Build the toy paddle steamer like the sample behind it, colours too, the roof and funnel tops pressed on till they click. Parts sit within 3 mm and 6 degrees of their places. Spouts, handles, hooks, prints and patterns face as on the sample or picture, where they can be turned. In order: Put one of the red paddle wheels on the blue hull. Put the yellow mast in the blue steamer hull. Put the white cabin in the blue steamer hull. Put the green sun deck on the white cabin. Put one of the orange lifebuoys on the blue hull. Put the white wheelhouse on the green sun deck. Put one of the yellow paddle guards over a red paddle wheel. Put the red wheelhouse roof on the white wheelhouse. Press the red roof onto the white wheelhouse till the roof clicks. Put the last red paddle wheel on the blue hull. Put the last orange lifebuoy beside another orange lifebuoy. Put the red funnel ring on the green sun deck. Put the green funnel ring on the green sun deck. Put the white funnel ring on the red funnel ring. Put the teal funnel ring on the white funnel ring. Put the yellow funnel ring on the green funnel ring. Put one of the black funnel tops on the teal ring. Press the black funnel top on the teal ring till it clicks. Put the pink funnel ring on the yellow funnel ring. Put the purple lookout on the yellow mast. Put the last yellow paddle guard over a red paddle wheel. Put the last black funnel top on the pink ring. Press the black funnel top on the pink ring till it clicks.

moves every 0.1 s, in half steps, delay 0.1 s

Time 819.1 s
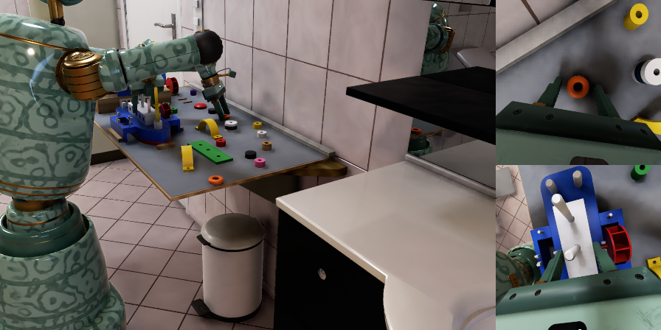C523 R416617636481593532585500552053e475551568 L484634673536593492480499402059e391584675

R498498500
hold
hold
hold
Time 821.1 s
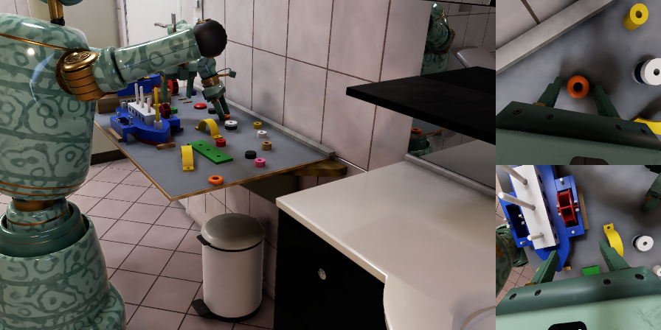C523 R453607622489598516584501554076e479543546 L484634673536593492480499402059e391584675

R573544433489498492500
R566542426488498490500
R561542420486500490500e501502447
R555540417487500492500
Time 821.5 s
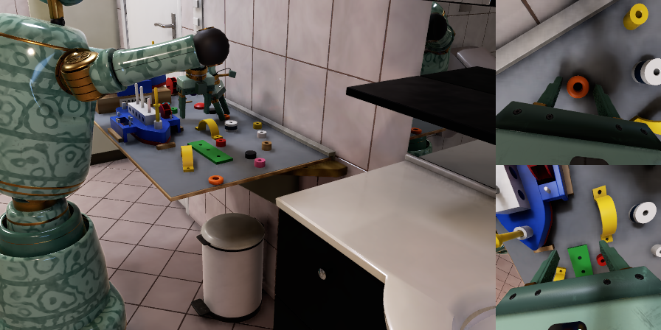C523 R465615608494599508584501555076e480545534 L484634673536593492480499402059e391585675

R549538416489498492500
R539534418489498492500
R528528429491500493500
R519520451493500495500
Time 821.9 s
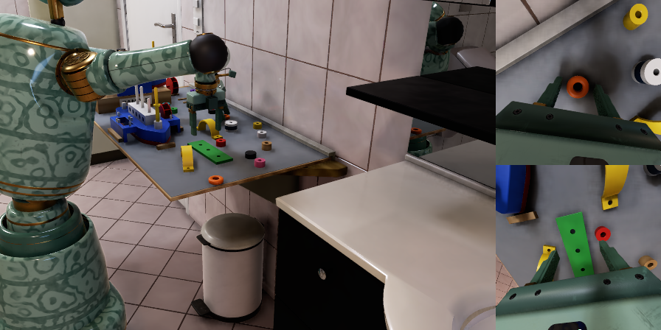C523 R474623592499600501583500555076e480547522 L484634673536593492480499402059e391585675

R512512468
hold
hold
hold
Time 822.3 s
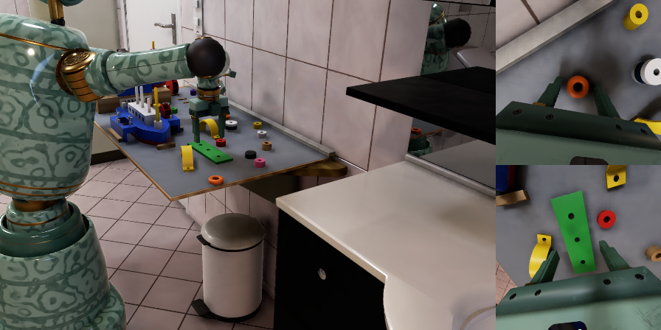C523 R475625588500600500583500556076e479548519 L484634673536593492480499402059e391585675

hold
hold
hold
hold
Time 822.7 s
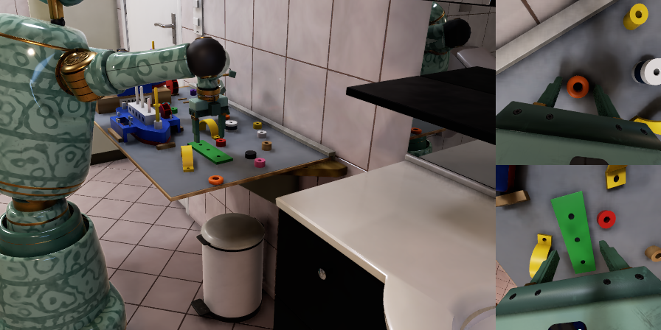C523 R475625588500600499583500556076e479548519 L484634673536593492480499402059e391585675

hold
R498516498
R498532498
R500540498
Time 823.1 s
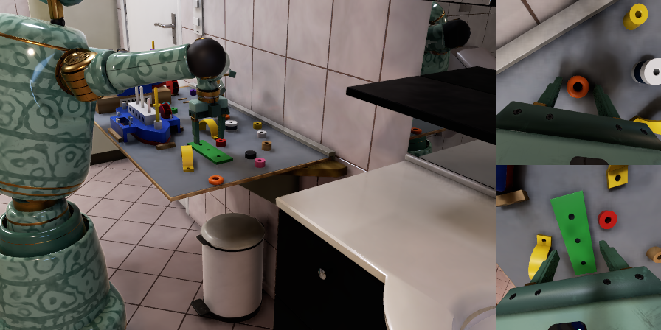C523 R475628587500600499583501556076e480550520 L484634673536593492480499402059e391585675

R500536500
R498530500
R498522500
hold
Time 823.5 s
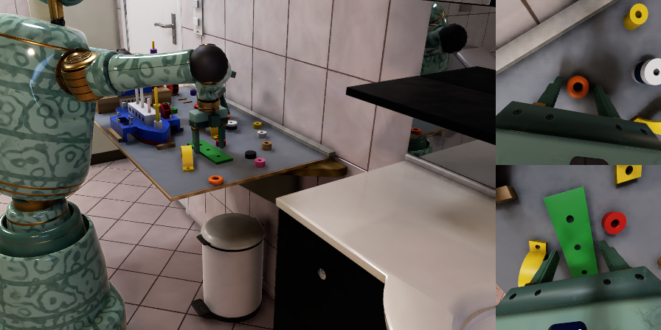C523 R475635587500600499583501556076e481553521 L484634673536593492480499402059e391585675

R500502498
hold
hold
hold
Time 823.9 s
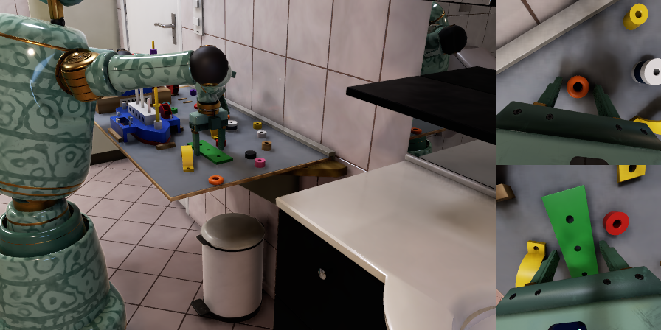C523 R475635587500600499583500556076e481553521 L484634673536593492480499402059e391585675

hold
Le501486504
Le501472510
L498498500e502466512
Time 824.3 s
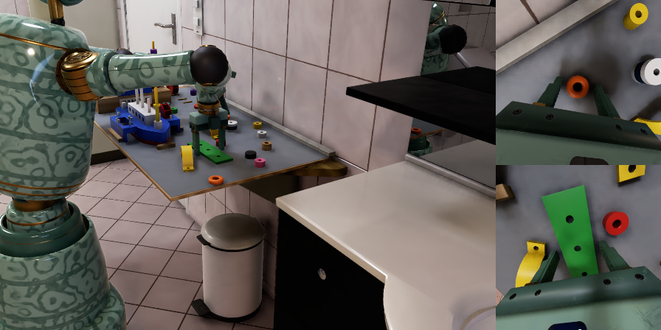C523 R475635587500600499583500556076e480553521 L484634673536593492480500402059e392582676

R498500500 L498500498498500500500e501466510
L498500500e503464508
L498500500e505464505
Le505464503
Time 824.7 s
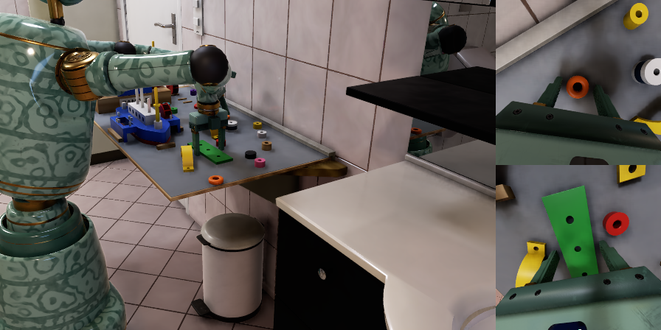C523 R475635587500600499583500556076e480553521 L484635674536593492481499402059e392574678

L498498498e506466501
Le506476499
hold
L498500500
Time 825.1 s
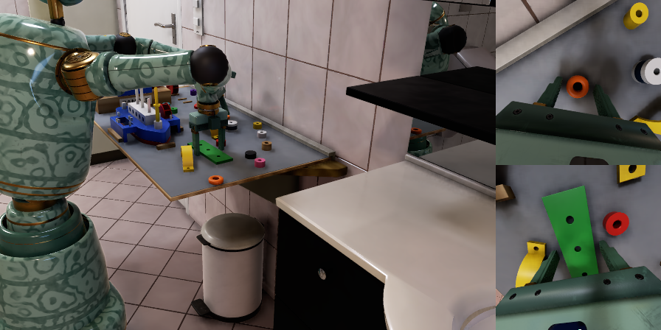C523 R475635587500600499583500556076e481553521 L484634673536593492480499402059e393569678

hold
hold
R500498500498500500477
hold
